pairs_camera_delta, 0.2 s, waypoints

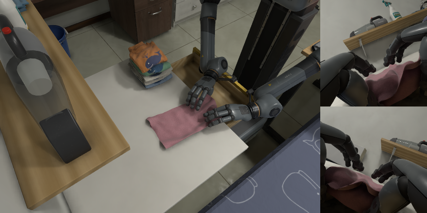R 164 1 928, -31 94 13, -47 -4 -88, 86, tips 17 -3 125, 28 98 125, 6 100 125, -17 97 121. L 212 49 891, -76 43 48, 60 18 78, 86, tips 17 4 125, 28 -98 126, 6 -100 125, -17 -97 121. Base. Camera 1496, 0 -57 -82

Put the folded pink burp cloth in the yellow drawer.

R: position x=+3 y=-5 z=-4 rotation rx=+0.0 ry=-0.1 rz=+0.0 grip=-3 thumb thumb_x=+0 thumb_y=+1 thumb_z=+0 index index_x=+0 index_y=-1 index_z=+0 middle middle_x=+0 middle_y=-1 middle_z=+0 ring ring_x=+0 ring_y=-1 ring_z=+0 | L: position x=+3 y=-4 z=-3 grip=-3 thumb thumb_x=+0 thumb_y=-1 thumb_z=+0 index index_x=+0 index_y=-2 index_z=-1 middle middle_x=+0 middle_y=+2 middle_z=+0 ring ring_x=+0 ring_y=+1 ring_z=+0 | base forward=+0 left=+0 turn_left=+0.0
